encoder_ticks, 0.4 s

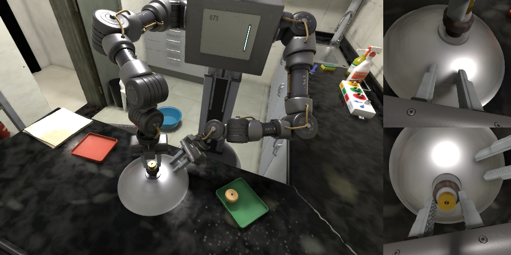R joints 93 12 -112 73 -71 9 129, 597 -146 872, 0 0 -100, -38 92 0, 35. L joints 46 15 -73 95 -26 -43 -115, 543 -83 813, 50 -59 -64, -76 -65 0, 30. Torso joints 733. Camera 958 59 1418, -72 -15 -68, -26 96 6
3110,2187,774,2880,1246,2153,3518,35,2568,2218,1213,3128,1749,1559,744,30,733

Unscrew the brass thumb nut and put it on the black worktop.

3100,2190,793,2871,1231,2143,3820,15,2568,2215,1212,3119,1746,1564,745,30,733
